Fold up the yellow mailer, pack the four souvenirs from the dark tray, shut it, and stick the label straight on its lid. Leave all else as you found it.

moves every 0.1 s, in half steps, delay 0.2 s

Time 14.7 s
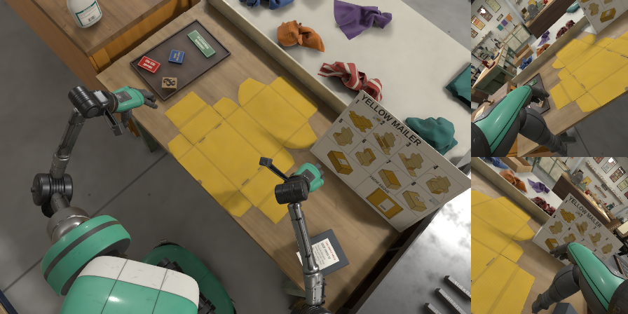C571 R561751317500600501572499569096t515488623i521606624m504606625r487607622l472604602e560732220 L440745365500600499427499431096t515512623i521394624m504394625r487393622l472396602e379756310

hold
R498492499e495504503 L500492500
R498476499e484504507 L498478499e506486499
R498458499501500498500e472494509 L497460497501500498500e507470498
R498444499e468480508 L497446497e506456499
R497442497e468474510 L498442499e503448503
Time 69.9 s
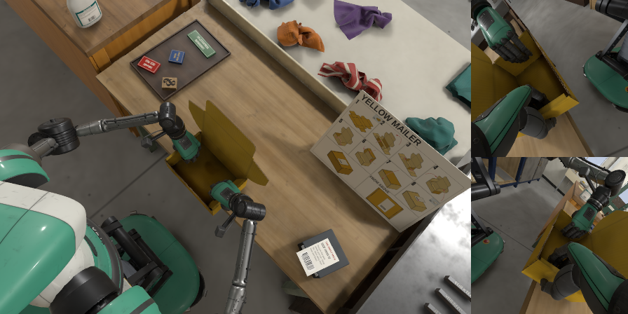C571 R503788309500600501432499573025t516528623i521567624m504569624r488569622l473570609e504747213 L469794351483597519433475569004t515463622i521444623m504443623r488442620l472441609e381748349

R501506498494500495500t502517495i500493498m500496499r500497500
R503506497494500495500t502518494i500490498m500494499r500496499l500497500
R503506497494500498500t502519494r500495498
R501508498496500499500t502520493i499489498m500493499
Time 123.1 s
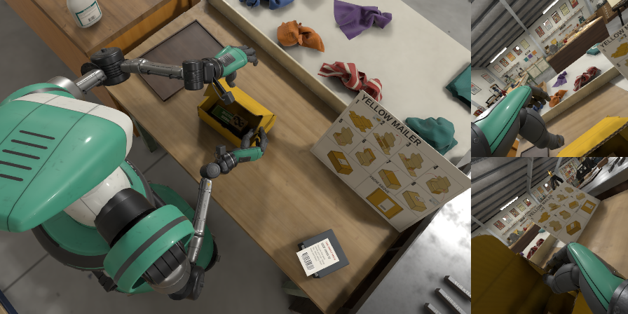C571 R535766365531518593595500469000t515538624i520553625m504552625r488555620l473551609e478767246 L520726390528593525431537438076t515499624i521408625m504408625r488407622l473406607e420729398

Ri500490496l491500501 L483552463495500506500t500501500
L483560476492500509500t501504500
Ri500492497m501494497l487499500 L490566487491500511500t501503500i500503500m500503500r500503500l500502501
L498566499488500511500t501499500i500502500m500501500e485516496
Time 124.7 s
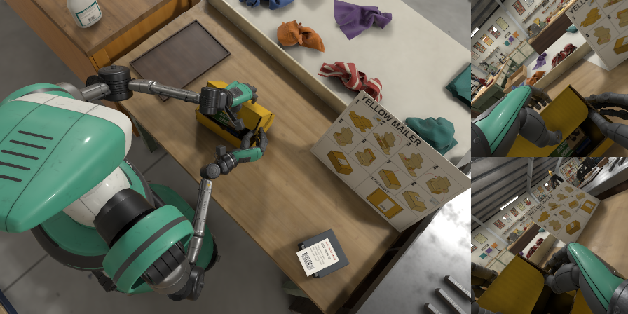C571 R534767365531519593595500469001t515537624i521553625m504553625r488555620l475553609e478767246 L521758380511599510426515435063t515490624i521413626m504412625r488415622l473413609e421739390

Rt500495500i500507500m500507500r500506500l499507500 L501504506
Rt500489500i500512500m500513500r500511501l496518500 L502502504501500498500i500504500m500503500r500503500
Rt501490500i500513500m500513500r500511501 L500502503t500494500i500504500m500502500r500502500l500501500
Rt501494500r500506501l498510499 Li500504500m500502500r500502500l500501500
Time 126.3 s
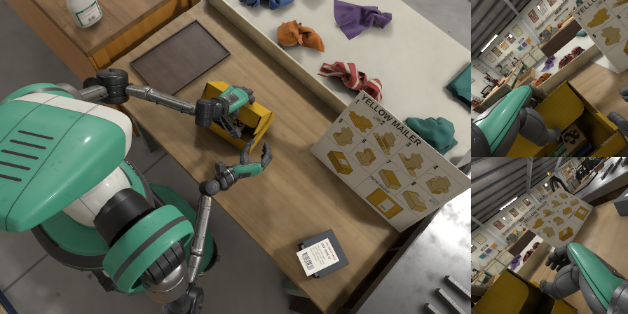C571 R536764349531520593595499469030t515524624i521569625m504569625r488570622l473572609e479762231 L520761379520596521433529432053t515485624i521416626m504417625r488421622l473420609e417743389

R505498396452520474500 L488532490518500484500e480512499
R501500395449520471500 L489530491515500484500e483510496
R502502396449520471500 L492524494505498494500t500498500i500503500m500501500r500501500
R502502396450520470500e493446442 L494512495490498510500t499500500i500499500m500501500r500501500
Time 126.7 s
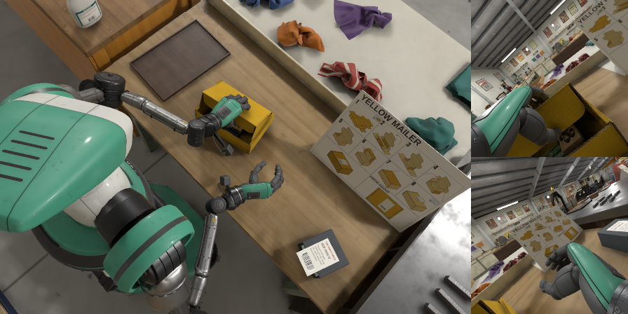C571 R543764329543536583590479463030t515524624i521569625m504569625r488570622l473572609e481754216 L518767376533588535439548436053t515484624i521416626m504417625r488421622l473420609e413746388

R501504395449520471500e492446447 L496502499474500525500t499501500m500499500r500499500l500499500
R502506396449520471500e491446454 L499492502460500537500t500501500i500498500m500498500r500498500l500498500
R504508397449522471500e489448460 L500486503453500545500m500498500r500498500l500497500
R508512398450522470500 L503486503448500548500t500499500i500499500
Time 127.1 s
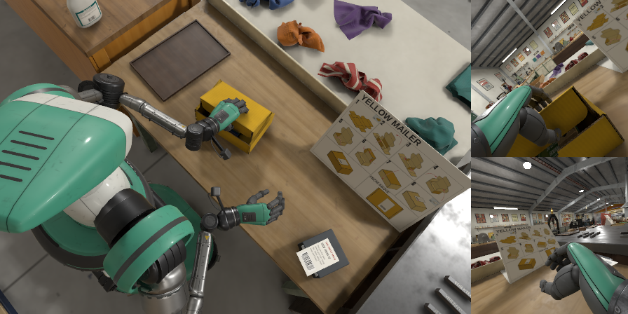C571 R544765307561551560578448465030t515524624i521569625m504569625r488570622l473572609e480742204 L516769375529590531438543434057t515487625i522415626m504416625r488420622l473419609e413747387

R515520399450522470500 L503492503451500545500
R521528401449522471500 L504498501456500541500t500494500i499502500
R524532404449520471500 L503508497464502535500t500491499i499505500m500503500e540470502
R527534406450520472500 L499516494470502527500t500490499m500504500e527468511
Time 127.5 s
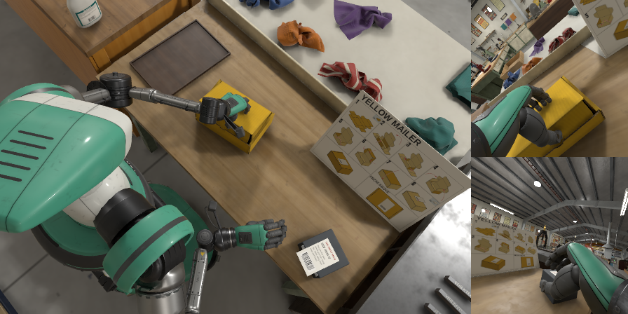C571 R546767285579553532560423478030t515524624i521569625m504569625r488570622l473572609e478732197 L516767374499600499432499427062t515489625i522412626m504412625r488418622l473416609e422743386

R530538406450520472500 L497524495479500519500t500493499i500506500m500505500r500497500l499497500e514474514
R532540407450520472500 L497528495487500513500t500509500i500502500m500502500e506486508
R525530428462516477500 L497530495492500506500l500498500e499498502
R512514463480510489500 L497530497
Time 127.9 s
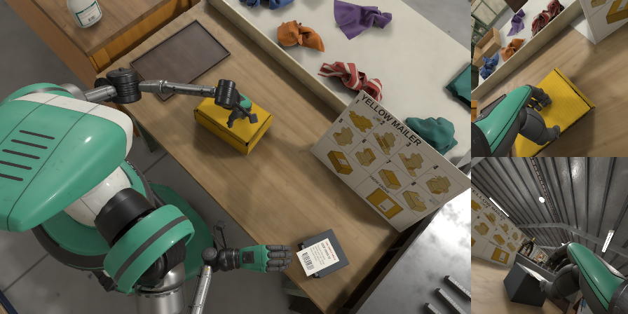C571 R552774264591542503542409501030t515524624i521569625m504569625r488570622l473572609e477729195 L515769373479595478434470431050t515480624i521416625m504415625r488418622l473415609e428737387

R502504491 L497526497t500503500
L495528496
R502500504500500500500 L494508495t500493500i501505500m500505500r500506500l500505500
R503500503 L494474492t500487501i501510501m500510501r500511500l500511500
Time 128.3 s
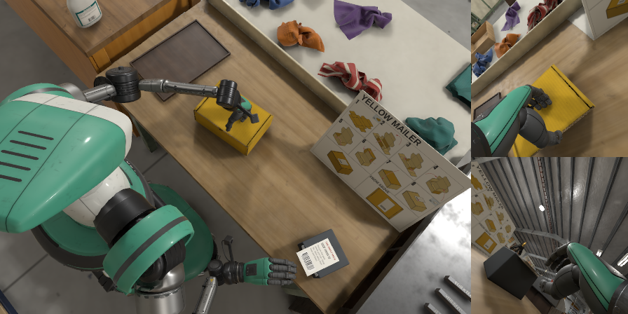C571 R556777254594532489533407514030t515524624i521569625m504569625r488570622l473572609e477731196 L515772373478595476435468431057t515490624i520419625m504417625r488416622l473413609e428737388

L493446499497506503500t500488500i500512500m500511500r500512500l500511500e508466522
L491428511500514497500t500489500i500511500m500511500r500512500l500510500e498454534
L483444527501528493500t500497500i500505500m500505500r500505500l500504500e477468538
L478468539502544488500t500497500i500503500m500504500r500504500l500504500e455488536
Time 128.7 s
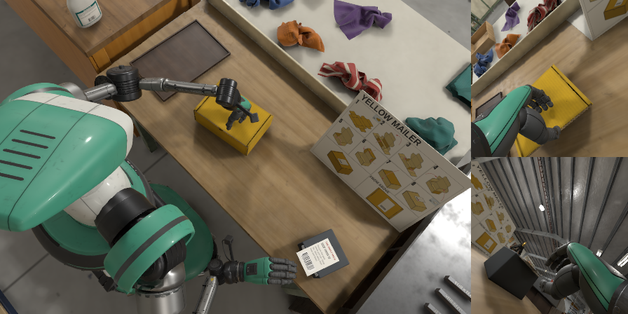C571 R556777254594532489533407514030t515524624i521569625m504569625r488570622l473572609e477731196 L514768372477594476434466433038t515480625i521427625m504426625r488425622l473423609e428735389

L475488549503554484500t500501500i500499500m499500500l500503500e438498538
L476496552503558484500t500491498i500505499m500503499e433506528
L473498553503558484500t500498500i500501500m500501500e435508522
L473498553502558481500t500494499i500503500m500502500
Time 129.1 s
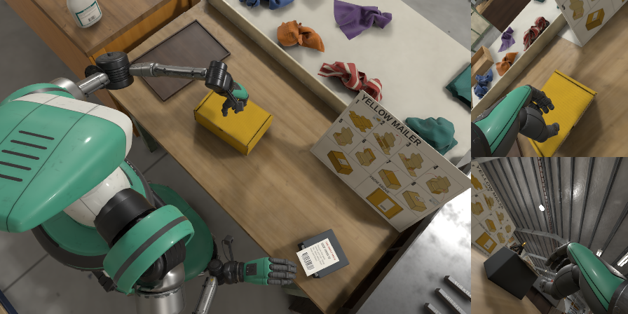C571 R556777254594532489533407514030t515524624i521569625m504569625r488570622l473572609e477731196 L510760379478596483416473453028t515475624i521433625m504432625r488432622l473429610e420731397

L471498554502558481500t501486496i499507498m500504499
L471498554503558484500t500501500i500499500m500500501
L471500554503558484500m500499501
L471500554504560483500
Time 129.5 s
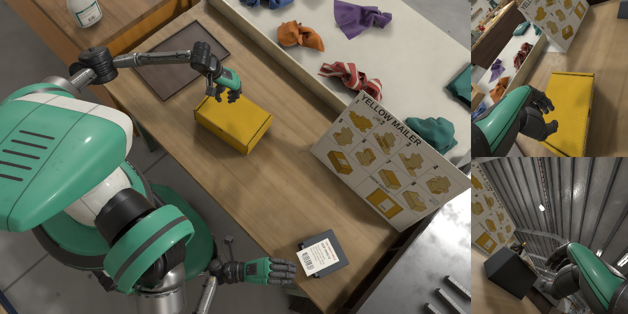C571 R556777254594532489533407514030t515524624i521569625m504569625r488570622l473572609e477731196 L505760390485599493402484491016t516467623i521437625m504435625r488433622l473431610e407731401

L473500555504560483500m500499500
L471500554503558484500
L479500542501546486500
L490500522501524493500
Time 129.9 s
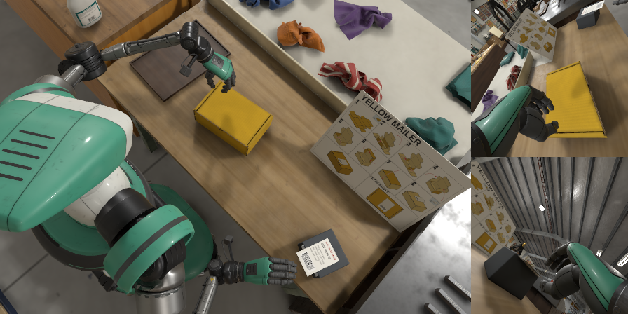C571 R556777254594532489533407514030t515524624i521569625m504569625r488570622l473572609e477731196 L499760402494600499405495532023t515472624i521434625m504434626r488433622l473431610e399730403

L496500505
hold
hold
hold
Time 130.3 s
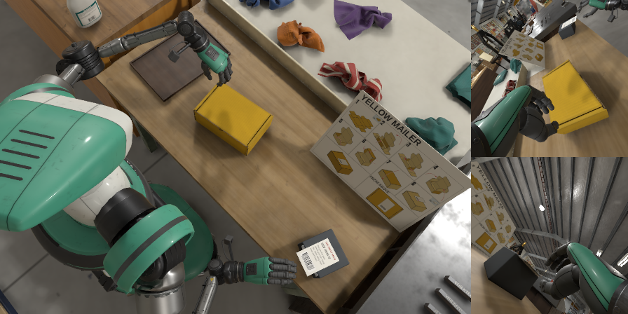C571 R556777255594532489533407514030t515524624i521569625m504569625r488570622l473572609e477731196 L497760407500600500414500551023t515472624i521434625m504434626r488433622l473431610e398730404

R525504510
R548506521
R556506523 L502500501
R548502521t500503500i500498500m500497500r500497500l499497500e527516514
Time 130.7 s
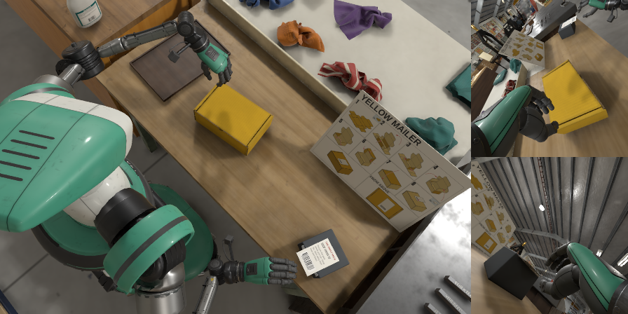C571 R557778255594532489533407514030t515524624i521569625m504569625r488570622l473572609e478732196 L497760407500600500414500550023t515472624i521434625m504434626r488433622l473431610e398730404

R528500513t500505500i500496500m500495500r500495500l499495500
Rt500505500i500496500m500495500r500495500l500495500
R500500500t500504500i500495500m500495500r500495500l500495500
Rt500504500i500495500m500495500r500495500l500495500
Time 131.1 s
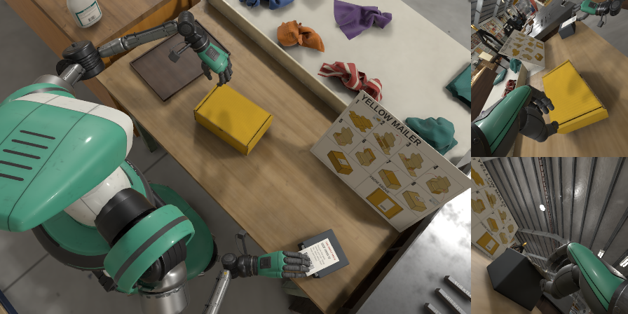C571 R567778259594532489533407514025t515527624i521567625m504566625r488568622l472569609e482736200 L497760407500600500414500550023t515472624i521434625m504434626r488433622l473431610e398730404

Rt500504500i500495500m500495500r500495500l500496500
Rt500504500i500495500m500495500r500495500l500496500
Rt500504500i500495500m500495500r500495500l500496500
Rt500504500i500495500m500494500r500495500l500496500
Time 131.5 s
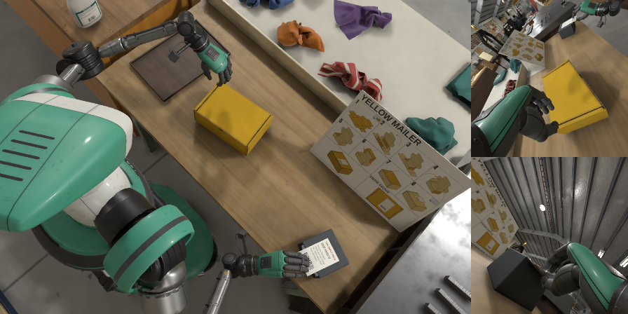C571 R567778259594532489533407514014t515532624i521561625m504560626r488561622l472563609e482736200 L497760407500600500414500550023t515472624i521434625m504434626r488433622l473431610e398730404

Rt499504500i500495500m500494500r500495500l500496500
Rt499505500i500495500m500495500r500495500l500496500
Rt500505500i500495500r500496500l500496500
Rt500505500i500499500l500496500
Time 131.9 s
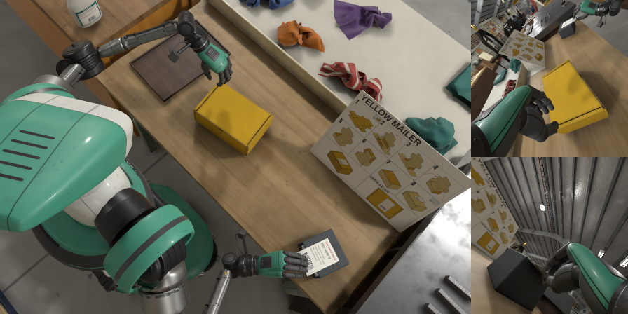C571 R567778259594532489533407514003t515537624i521555626m504553626r488555622l472558609e482736200 L497760407500600500414500550023t515472624i521434625m504434626r488433622l473431610e398730404

Rt500504498i500497498m500498498r500495500l500493500
Rt501510496i500494497m500496498
Rt502514494i499491496m500495497
hold
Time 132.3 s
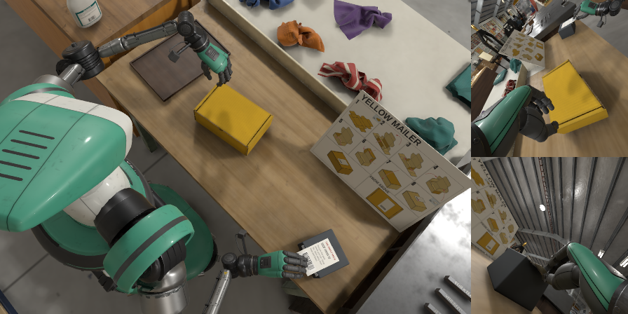C571 R567778259594532489533407514000t515539625i521554626m504552626r488550622l472553609e482736200 L497760407500600500414500550023t515472624i521434625m504434626r488433622l473431610e398730404

R498498499
R494484498m501495498
R490466497
R488438496t501512496
